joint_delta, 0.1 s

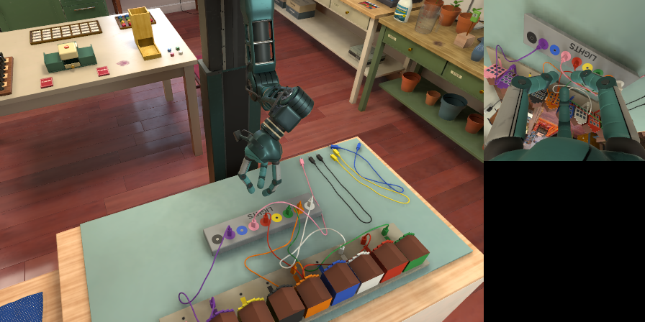R joints 7 13 106 -50 -97 -102, 484 -160 1014, 24 -20 -95, 12 98 -17, 25, tips 0 -20 153, 18 11 152, -18 10 153. Torso joints 814. Base. Camera 1028 -444 1708, -66 28 -70, 39 92 0

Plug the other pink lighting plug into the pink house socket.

R480510546541407377501t500500500i501500500m500500500 B500500500
